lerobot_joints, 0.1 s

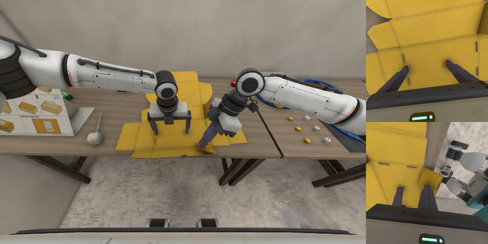R joints 76 42 -78 109 97 -80 152, 390 -75 836, -14 36 -92, -99 -8 12, 0. L joints 101 17 -113 94 92 -69 79, 481 51 796, 13 1 -99, 5 -100 0, 127. Torso joints 275. Base. Head 0 49. Camera 146 0 1241, 66 0 -75, 0 -100 0
{"right_j1.pos": 76.2, "right_j2.pos": 41.6, "right_j3.pos": -77.8, "right_j4.pos": 109.1, "right_j5.pos": 97.5, "right_j6.pos": -80.1, "right_j7.pos": 151.9, "right_grip.pos": 0, "left_j1.pos": 101.0, "left_j2.pos": 17.2, "left_j3.pos": -112.5, "left_j4.pos": 93.9, "left_j5.pos": 92.2, "left_j6.pos": -68.8, "left_j7.pos": 78.6, "left_grip.pos": 100, "t1.pos": 275.0, "forward.pos": 0.0, "left.pos": 0.0, "turn_left.pos": 0.0, "pan.pos": 0.0, "tilt.pos": 48.9}

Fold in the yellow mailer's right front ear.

{"right_j1.pos": 79.7, "right_j2.pos": 39.7, "right_j3.pos": -77.0, "right_j4.pos": 102.8, "right_j5.pos": 99.8, "right_j6.pos": -85.5, "right_j7.pos": 148.9, "right_grip.pos": 0, "left_j1.pos": 99.8, "left_j2.pos": 16.7, "left_j3.pos": -113.6, "left_j4.pos": 93.6, "left_j5.pos": 91.4, "left_j6.pos": -68.4, "left_j7.pos": 78.2, "left_grip.pos": 100, "t1.pos": 274.1, "forward.pos": 0.0, "left.pos": 0.0, "turn_left.pos": 0.0, "pan.pos": 0.0, "tilt.pos": 48.9}
